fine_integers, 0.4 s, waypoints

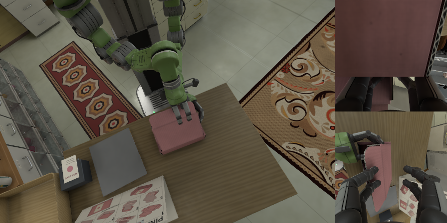R 597 20 1131, 39 -2 -92, 92 -3 39, 55, tips 18 -36 147, 18 35 146, -18 35 147, -18 -33 146. L 614 89 982, 99 6 -13, -7 100 -5, 0, tips 18 7 144, 18 -6 144, -18 -7 144, -18 6 144. Base. Camera 837 -42 1771, -39 2 -92, 37 92 -13
59732,2037,113074,20300,19595,3992,5504,1821,-3566,14653,1842,3538,14639,-1842,3550,14663,-1842,-3341,14648,61429,8947,98247,-942,16942,51,0,1835,709,14412,1842,-570,14385,-1842,-662,14374,-1842,585,14396,0,0,0

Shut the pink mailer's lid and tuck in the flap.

58571,1990,108773,20234,19523,4174,5566,1822,-3627,14670,1842,3600,14643,-1842,3584,14667,-1842,-3682,14643,61503,8947,98341,-983,16937,40,0,1843,-1235,13267,1842,2006,12803,-1842,2245,12498,-1842,-2286,12522,11,-5,0
